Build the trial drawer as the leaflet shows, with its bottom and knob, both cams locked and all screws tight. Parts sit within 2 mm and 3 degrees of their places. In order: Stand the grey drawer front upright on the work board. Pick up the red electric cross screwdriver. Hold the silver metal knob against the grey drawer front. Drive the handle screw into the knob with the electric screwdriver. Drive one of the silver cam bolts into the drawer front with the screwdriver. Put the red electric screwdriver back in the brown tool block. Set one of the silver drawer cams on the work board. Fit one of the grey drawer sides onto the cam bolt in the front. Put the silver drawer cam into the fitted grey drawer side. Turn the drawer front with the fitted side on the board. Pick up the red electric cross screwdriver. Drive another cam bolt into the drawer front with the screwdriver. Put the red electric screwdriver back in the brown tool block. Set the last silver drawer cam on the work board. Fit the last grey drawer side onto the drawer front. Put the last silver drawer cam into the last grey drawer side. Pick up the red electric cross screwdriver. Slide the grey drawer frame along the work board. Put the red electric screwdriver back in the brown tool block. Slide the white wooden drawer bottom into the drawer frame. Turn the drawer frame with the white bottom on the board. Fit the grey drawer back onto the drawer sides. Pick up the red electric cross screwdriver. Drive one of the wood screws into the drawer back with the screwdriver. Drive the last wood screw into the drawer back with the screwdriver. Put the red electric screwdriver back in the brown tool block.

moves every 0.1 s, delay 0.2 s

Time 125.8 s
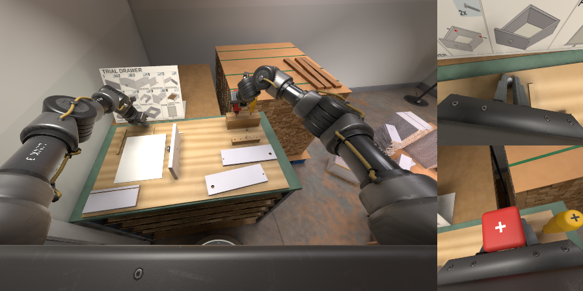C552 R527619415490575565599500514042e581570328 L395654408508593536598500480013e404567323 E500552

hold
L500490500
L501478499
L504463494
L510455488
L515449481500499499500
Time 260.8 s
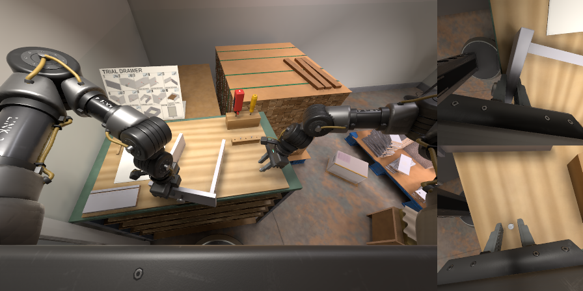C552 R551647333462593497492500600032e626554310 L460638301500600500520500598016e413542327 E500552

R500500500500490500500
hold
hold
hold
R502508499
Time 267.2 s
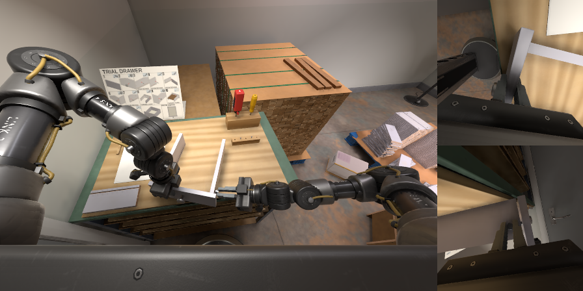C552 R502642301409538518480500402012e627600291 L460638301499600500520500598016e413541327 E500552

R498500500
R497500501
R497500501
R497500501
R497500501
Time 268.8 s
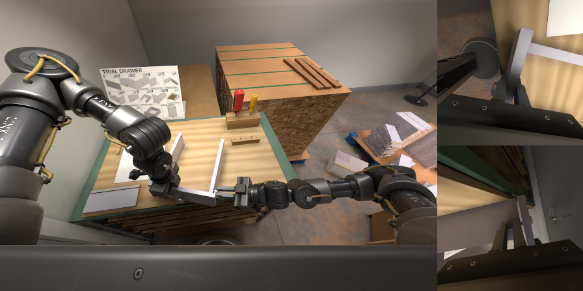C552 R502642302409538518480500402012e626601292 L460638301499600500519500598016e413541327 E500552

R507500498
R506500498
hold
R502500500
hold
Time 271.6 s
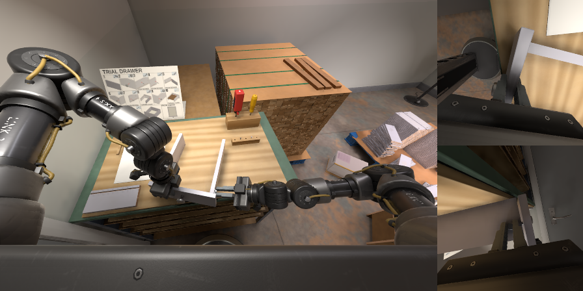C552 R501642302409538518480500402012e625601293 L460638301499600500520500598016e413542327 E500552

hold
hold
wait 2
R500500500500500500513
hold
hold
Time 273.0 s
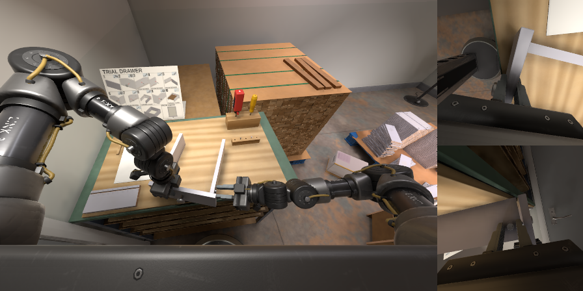C552 R500642302409538518480500402025e625601293 L460638301499600500520500598016e413542327 E500552

R508500498
hold
hold
hold
hold
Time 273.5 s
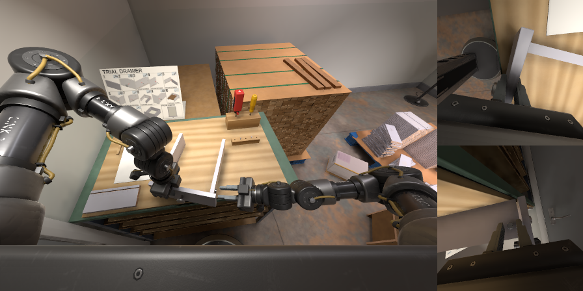C552 R504642301409538518480500402025e628600291 L460638301499600500520500598016e413542327 E500552

hold
R513492500499501500540 L500499499500500499510
R527486503495503500540 L500499499500500499506
R539483515485509499540
R542487529474514498540 L501500499500500500522
R542489540467518498527e521454503 L500500500
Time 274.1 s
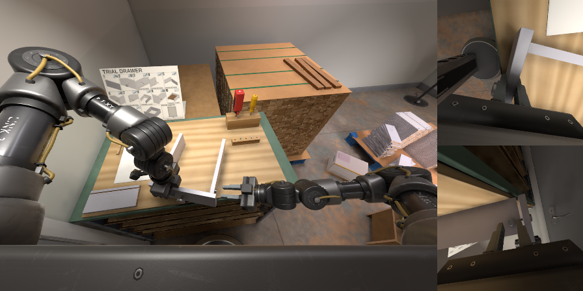C552 R510639302410539519478496403038e635593288 L460638301499600500520500598022e413542327 E500552

R541491544465520498500e518455504 L500499501
R537491542466522498500e512461504 L499490501
R533490541467523499500 L500480500
R526491535472522499500 L500473499e498467495
R519493528477519500500 L501474498500501500500e512440491
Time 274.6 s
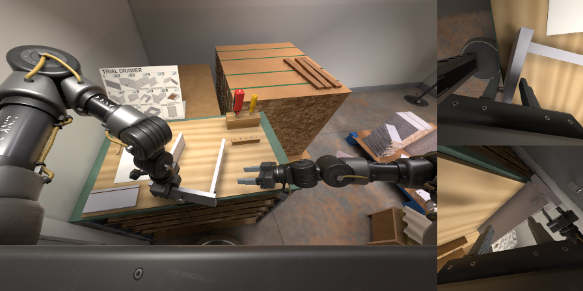C552 R529634320418552522450451428072e643573288 L460635301499600500520500598040e413538326 E500552

R515494525480518499500 L501474499500501500496e537407479
R516493528479520500500 L506470502500507500500e544404471
R517491533476525501500 L513465503500515500500e531428470
R516490536474529502500 L522469503499525500500e519460480
R513490537474531502500 L527478505499533500500e518480490
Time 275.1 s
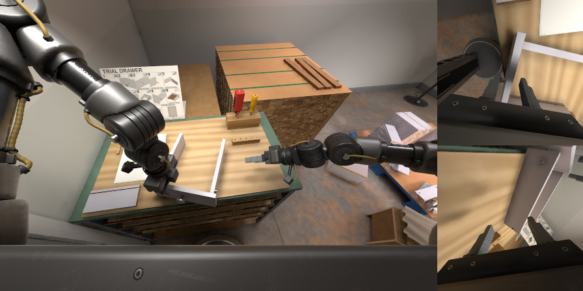C552 R538630334426561526433431471072e643566291 L461622301499600501525500597036e426504317 E500552

R510491538475532503500 L530489507499537500500e523492498
R509491538476533504500 L533496507500539499500e526499501
R509491536478534505500 L534502505500538499500
R508490534480534505500 L534504504500538500500
R505490533481535506500 L533507504500538500500
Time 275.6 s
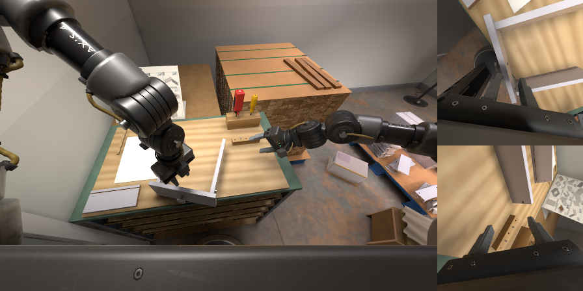C552 R544626352438570534439429535072e639560298 L475615303500600500572500569036e437499315 E500552

R502490534482536507500 L532510506500538500500e530511505
R500490534483536508500 L532516506500538499500e531515506
R499490533485536509500 L532521506500538499500e533519506
R498489532486537511500 L529524504500534500500
R497490531487537511500 L524523503500528500500
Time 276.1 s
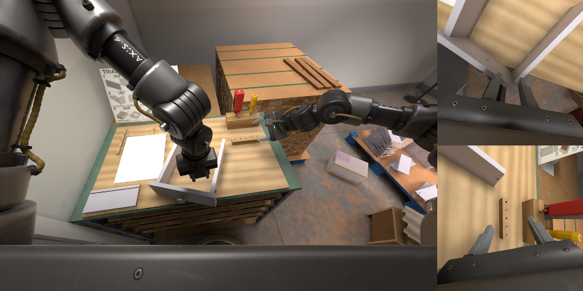C552 R546622368452576544481442579072e631556307 L490620306500600500599500514036e451506318 E500552

R494490531488537512500e474492521 L515516502500518500500
R490490531490537512500 L506508501
R487490530491537513500
R484488529492538515500
R482490528494537516500
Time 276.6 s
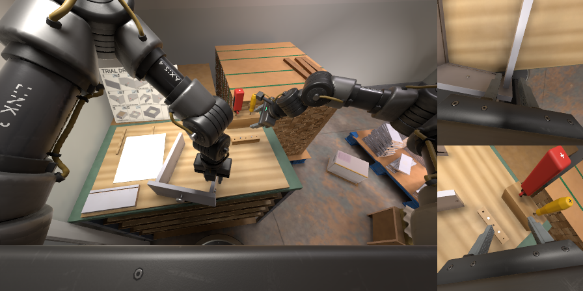C552 R543615383467578553541461582072e617552316 L498626307499600500598501480036e458511319 E500552

R480490528495537516500
R478490528496537516500
R476490526496536516500
R478491523497533515500
R482492518498527512500e462495511
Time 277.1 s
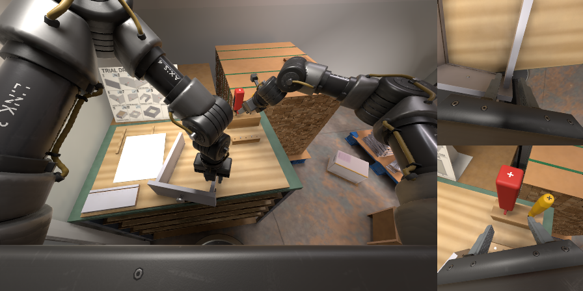C552 R534611396482577562588485544072e598553325 L498626307500600500598500481036e458511319 E500552

R490496511499517507500e475496506
hold
R500501500500502501500
hold
R500499500
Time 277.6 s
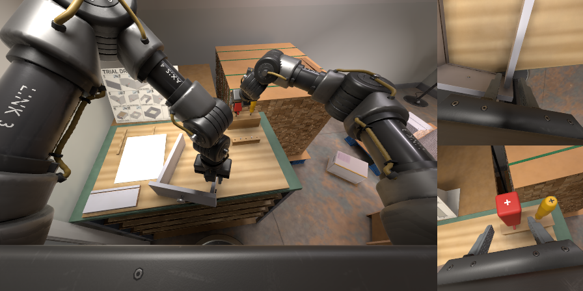C552 R528610403491577564599499514072e588554328 L498628307500600500598500481036e459512320 E500552

hold
hold
L499500500
L499500500
hold
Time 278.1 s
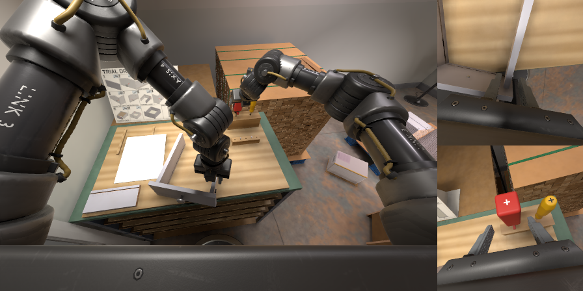C552 R528610403491576564599500514072e588554328 L498628307500600500598500481036e459512320 E500552

hold
R499507509 L499512500e496518509
R498515519 L500525500e497532514
R497521526 L500534500500500499500e498542516
R496520526 L500533502e497541514
R497516521 L499526500e498534510
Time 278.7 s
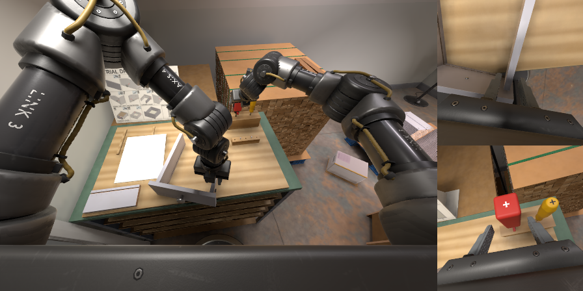C552 R528613407491576564599500514072e584556329 L498633307500600500598500481036e458521324 E500552

R498511515 L500519498e500524506
R499504507 L500509499e502510502
R500501502 Le500504501
hold
R500501500500500500460 L500500500500500500464
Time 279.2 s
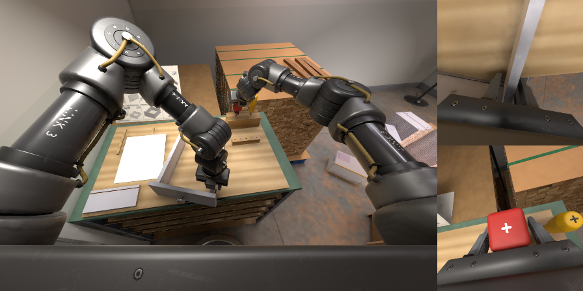C552 R527619415491576564599500514072e579558330 L498643307500600500598500481036e457531327 E500552

R500500500500500500460
R500499500500500500460
R500499500500500500460
R500499500500500500460
R500499500500500500490
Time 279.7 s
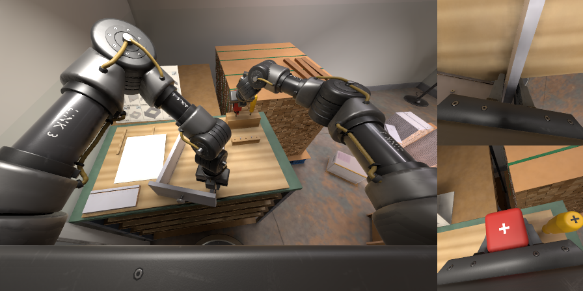C552 R527619415491576564599500514042e579559330 L498643307500600500598500481015e457531326 E500552

R500499500500500500490
R500499500500500500490
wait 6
L501500499
hold
hold
L501500498
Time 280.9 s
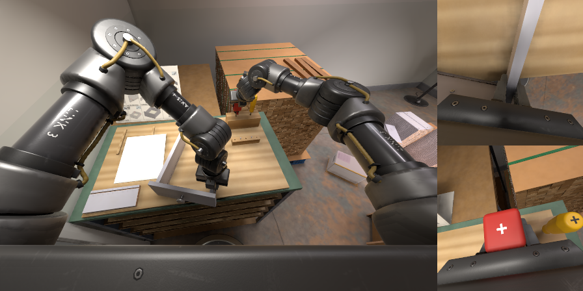C552 R527619415491577563599500514042e579558330 L498643307500600500598500481015e458531326 E500552

L500500497
L500500496
L500500496
L500500496
L500500497
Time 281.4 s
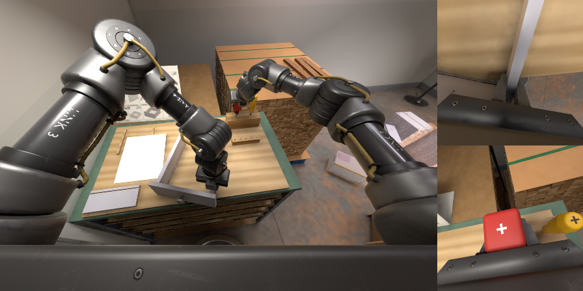C552 R527619415491577563599500514042e579558329 L498643306500600500598500480015e458532326 E500552

L500500497
hold
hold
hold
hold
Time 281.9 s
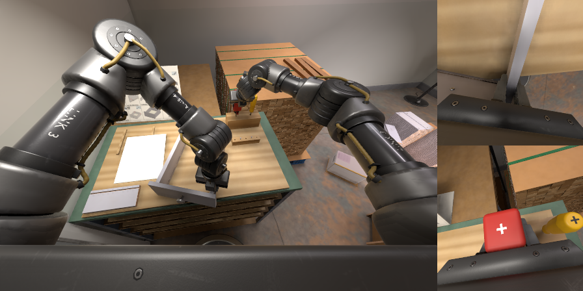C552 R527619415491577563599500514042e579558329 L498643305500600500598500480015e458532326 E500552

hold
R500486499
R499472499
R499456500
R500451499
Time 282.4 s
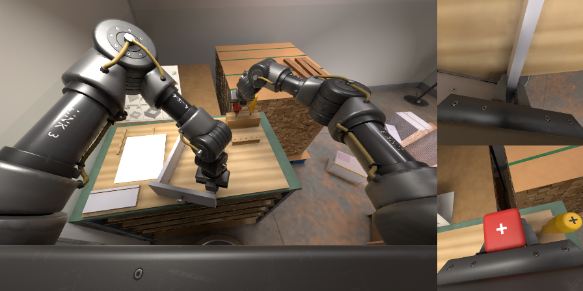C552 R527615415491577564599500514042e579556329 L498643305500600500598500480015e458531326 E500552

R500454499
R502462497500498499500
R512474488500488494500e520479496
R525481476501477489500
R537487466501468485500
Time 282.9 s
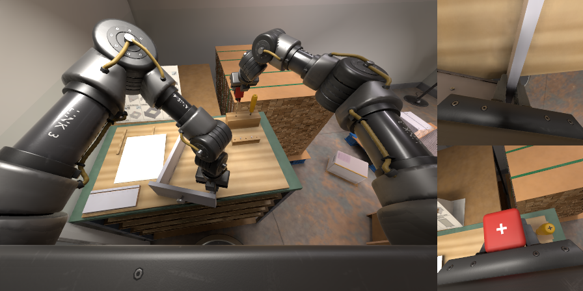C552 R528596414490577563598497519042e581545329 L498643305500600500598500481015e458531326 E500552

R541491461500464483500
R539495460501462482500
R535497459502461483500
R531500459503461484500
R528502458503461485500e547496473
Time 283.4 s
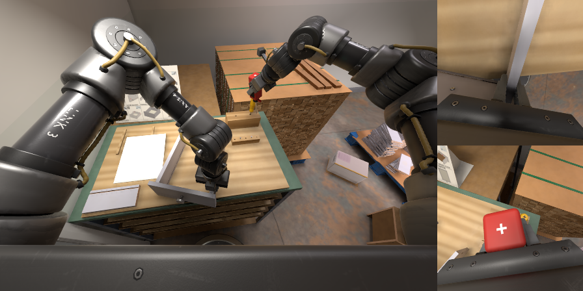C552 R546592395475580555564471571042e608540321 L498643305500600500598500481015e458531326 E500552

R525506457504460486500e542497473
R521507456506460487500
R517510455507459488500
R515511455508459489500
R513514454509459491500
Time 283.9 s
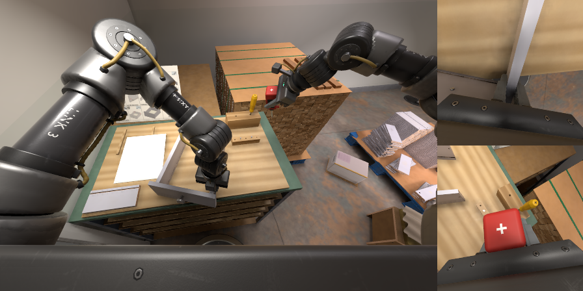C552 R557595375462583542502455590042e628540308 L498643305500600500598500480015e458531326 E500552

R512515454510460492500
R509517453511460494500
R507517453511460495500e526510472
R505519452513460496500e524510471
R503520451514460498500e522511471
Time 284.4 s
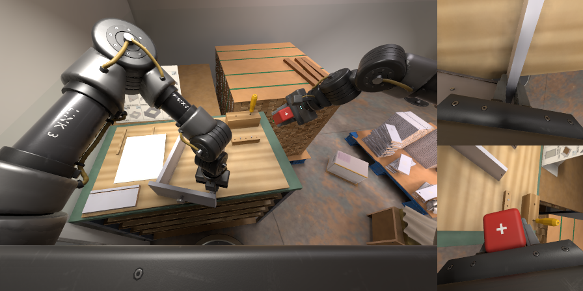C552 R562603354449582527445445562042e642546295 L498643305500600500598500480015e458532326 E500552

R501523451515461499500e520516473
R499523451516461501500e518514474
R496525451518462503500
R493528450518463504500
R490529450519464505500
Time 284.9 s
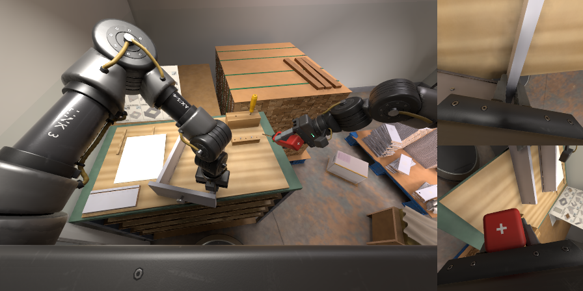C552 R561613333437577513423436508042e650552282 L498643305500600499598500480015e458532326 E500552

R487531450520465507500
R483534450521467508500
R480535451521469509500
R477536453521471510500
R476536455520473511500
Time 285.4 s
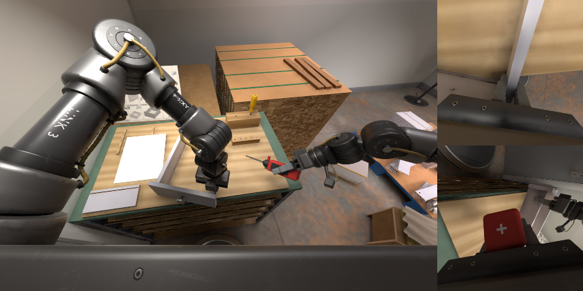C552 R555629310426567499443437448042e654562275 L498643305500600499598500480015e458531326 E500552

R475536456520475511500e493526504
R474534459519477510500e490527508
R472524473513484507500
R471513488507491504500
R477502499
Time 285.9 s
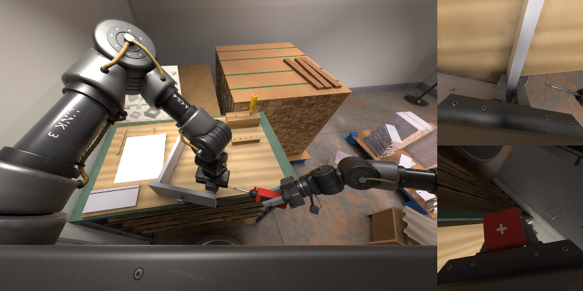C552 R543645291419557487480451415042e650575277 L498643305500600499598500480015e458532326 E500552

R485500502
R493499501
hold
hold
hold
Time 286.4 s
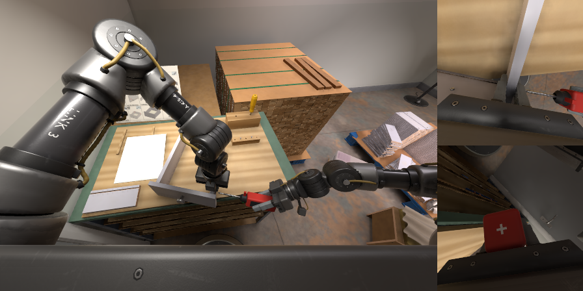C552 R536646291419556486482453413042e646578282 L498643305500600500598500480015e458532326 E500552

R499499499
R497499498
hold
R498499499
R498499500
R497499500
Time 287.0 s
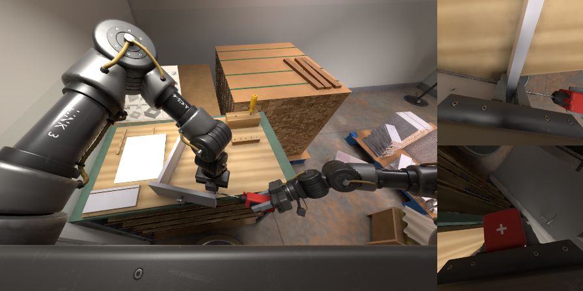C552 R535646291419556486482453414042e646579282 L498643305500600500598500481015e458532326 E500552

R496499500
R496499500
R496499500
R496499500
R496499500
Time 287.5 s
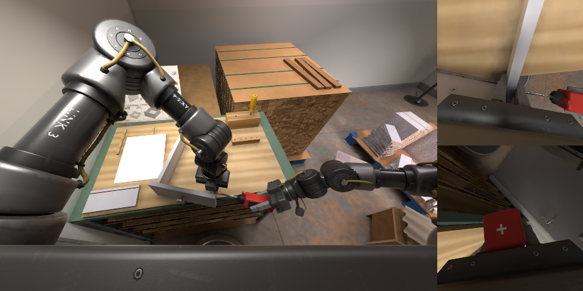C552 R534646291419556486482453414042e645580284 L498643305500600500598500480015e458532326 E500552

R497499500 L501500500
R497499500
L502500500
R496499501 L503500500
R495499501 L504500499500500498500
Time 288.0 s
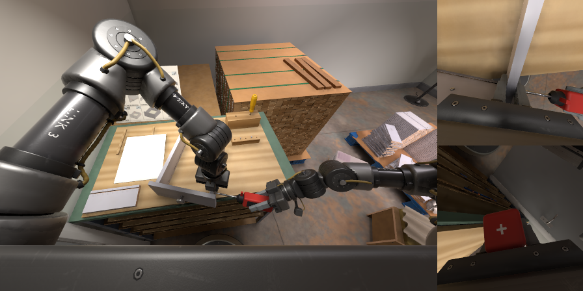C552 R533646291419556486482453414042e644580284 L498643305500600500598500480015e458532326 E500552

R495499501 L504500499
R494499501 L505500499
R493499501 L506500498500499497500
L507500498
R491499501 L509500498
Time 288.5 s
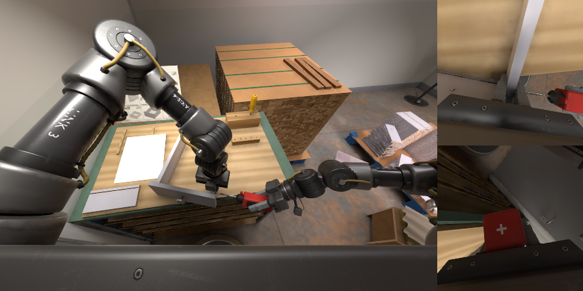C552 R533646292419556486482453413042e644580285 L498643305500600499598500480015e457532327 E500552

R490499501 L510500498500499496500
R489499501 L512500497
R488499502 L513500497500499495500
hold
hold
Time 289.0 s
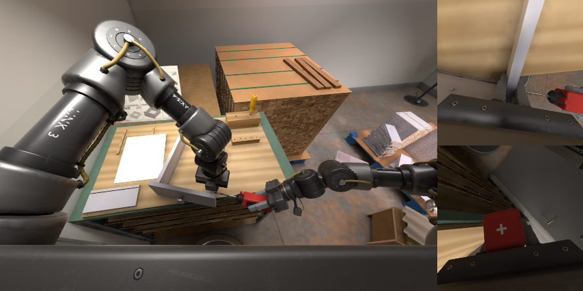C552 R532646292419557487482454413042e644580284 L498643306500600499598500480015e457532327 E500552

hold
R487499501 L514500497
hold
hold
hold
R490499502 L511500498500499496500
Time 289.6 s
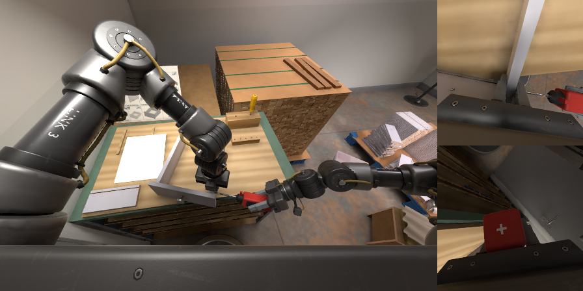C552 R532646292419557487482455413042e644580284 L498643305500600500598500480015e457532327 E500552

R493499501499500500500 L507500499500499497500
R495499501 L504500499500499498500
R497499501500500501500 L501500500500499499500
R500499500
R503499499 L501500500500499500500
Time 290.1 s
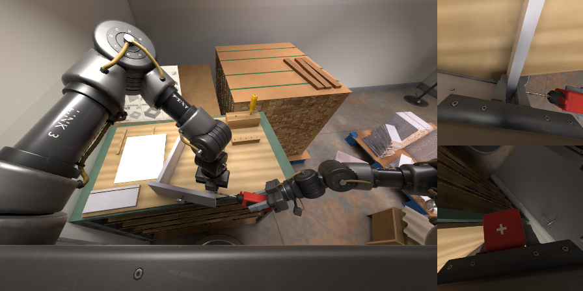C552 R532646292419557487482455412042e644580284 L498643305500600500598500480015e457532327 E500552

R509499498
R512499497 L500500499
R510499497500500500500
R505499499
R501499500
